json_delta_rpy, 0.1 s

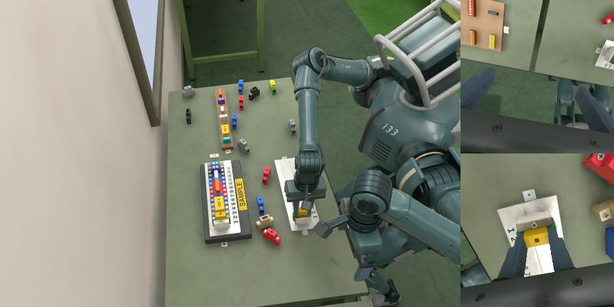R 368 138 59, 1 1 -100, 100 1 1, 29. L 338 402 279, 0 -1 -100, -1 -100 1, 110. Base. Camera 582 780 1028, -1 -68 -73, -99 9 -7

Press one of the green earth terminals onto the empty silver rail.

{"right": {"position": {"x": 0.0, "y": 0.0, "z": -0.5}, "rotation": {"roll": 0.1, "pitch": -0.2, "yaw": -0.1}, "grip": 0.40}}
